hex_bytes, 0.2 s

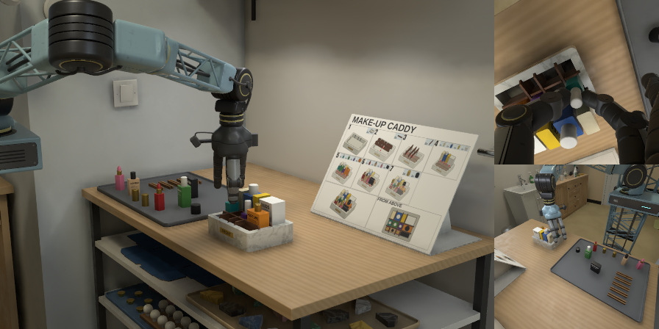R -41 440 1597, -1 100 5, -11 -5 99, 11, tips 0 -19 175, 30 95 176, 0 15 177, -30 95 176. Camera 544, 0 22 97, 100 1 0

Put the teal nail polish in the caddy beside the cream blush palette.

8037FC830800800800FFF800800800800800800800800800800800800
